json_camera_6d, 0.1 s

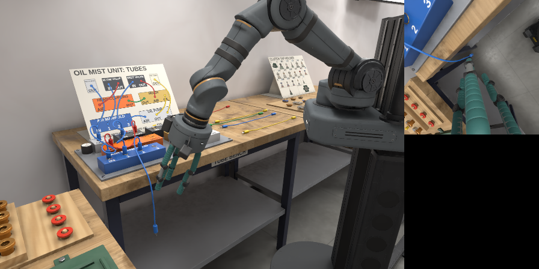R -91 136 742, -36 84 41, 72 -3 69, 55. Base. Camera 1184, 0 -94 -33
{"arm": {"position": [-0.091, 0.136, 0.742], "rotation": [-0.593, -0.542, 0.596, 0.722, -0.029, 0.692], "gripper": 0.055}, "base": [0.000, 0.000, 0.000]}

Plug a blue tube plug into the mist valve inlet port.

{"arm": {"position": [-0.091, 0.171, 0.755], "rotation": [-0.577, -0.533, 0.618, 0.742, -0.026, 0.670], "gripper": 0.055}, "base": [0.000, 0.000, 0.000]}
